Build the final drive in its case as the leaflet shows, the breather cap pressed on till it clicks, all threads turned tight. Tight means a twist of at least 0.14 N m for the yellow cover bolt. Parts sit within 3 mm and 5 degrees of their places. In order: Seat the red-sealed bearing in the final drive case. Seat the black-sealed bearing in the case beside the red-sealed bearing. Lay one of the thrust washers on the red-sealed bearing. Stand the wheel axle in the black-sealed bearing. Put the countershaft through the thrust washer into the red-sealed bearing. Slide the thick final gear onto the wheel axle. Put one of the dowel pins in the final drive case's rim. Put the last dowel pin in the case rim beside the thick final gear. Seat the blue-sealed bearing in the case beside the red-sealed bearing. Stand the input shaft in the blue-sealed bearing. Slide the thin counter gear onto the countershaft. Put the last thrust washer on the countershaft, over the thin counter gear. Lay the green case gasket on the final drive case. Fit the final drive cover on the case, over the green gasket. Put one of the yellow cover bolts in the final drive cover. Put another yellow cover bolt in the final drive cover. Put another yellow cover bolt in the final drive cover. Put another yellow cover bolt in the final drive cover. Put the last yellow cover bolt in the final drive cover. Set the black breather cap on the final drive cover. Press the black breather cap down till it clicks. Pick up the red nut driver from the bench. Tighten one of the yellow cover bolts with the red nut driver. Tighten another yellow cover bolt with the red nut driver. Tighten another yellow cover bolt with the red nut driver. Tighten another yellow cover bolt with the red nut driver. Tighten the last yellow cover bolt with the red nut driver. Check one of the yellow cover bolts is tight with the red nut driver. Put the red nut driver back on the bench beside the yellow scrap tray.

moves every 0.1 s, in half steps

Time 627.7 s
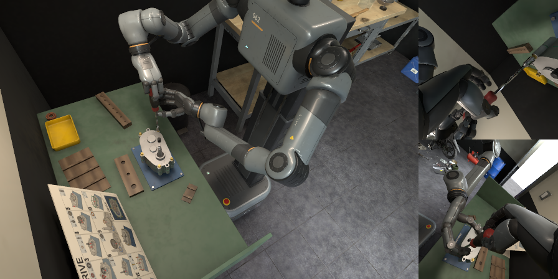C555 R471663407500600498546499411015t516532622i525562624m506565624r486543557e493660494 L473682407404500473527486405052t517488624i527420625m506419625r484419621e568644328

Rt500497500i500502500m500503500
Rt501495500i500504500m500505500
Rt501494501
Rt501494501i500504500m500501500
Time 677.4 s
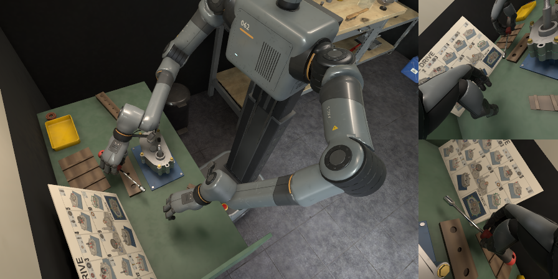C555 R438718362482598504460497409019t517529623i525564625m506563624r486562621e484666467 L501715325500600501599499516046t517484624i526422624m506422624r485422621e581602307

R520450503496476528500e493494540
R518448501496478528500e491492537
R518450503494478528500
R518450503494476528500
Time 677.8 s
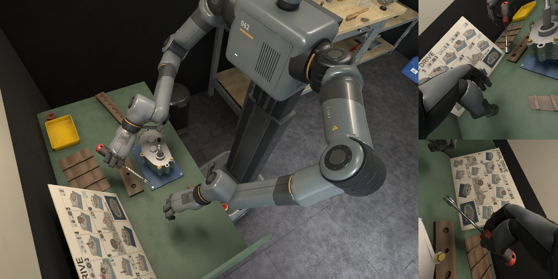C555 R442706362461592495478486403019t517529623i525564625m506563624r486562621e483665475 L501715325500600501599499516046t517484624i526422624m506422624r485422621e581602307

R518450503494476528500
R518450503494476528500
R518452503496476528500
R516452503496478528500
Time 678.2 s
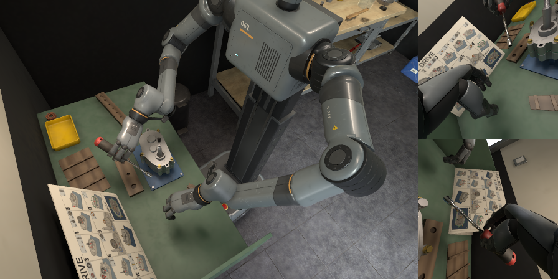C555 R445695363444581483500479402019t517529623i525564625m506563624r486562621e482663482 L501715325500600501599499516046t517484624i526422624m506422624r485422621e581602307

R516452503494478528500
R516454503494476528500
R516458505494476528500
R516462505494478530500
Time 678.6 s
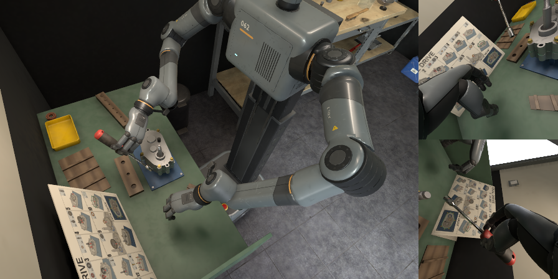C555 R448685363433567469522477405019t517529623i525564625m506563624r486562621e481659489 L501715325500600501599499516046t517484624i526422624m506422624r485422621e581602307

R518462503496478530500
R524464504496478528500
R542474503498482530500
R558484504501488534500
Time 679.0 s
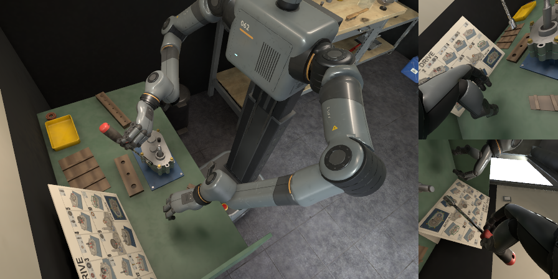C555 R453677363425549456541482411019t517529623i525564625m506563624r486562621e482658494 L501715325501600501599499516046t517484624i526422624m506422624r485422621e581602307

R558494502503492536500
R550500502503492536500
R548504502503492536500
R548504504503494536500e528516504
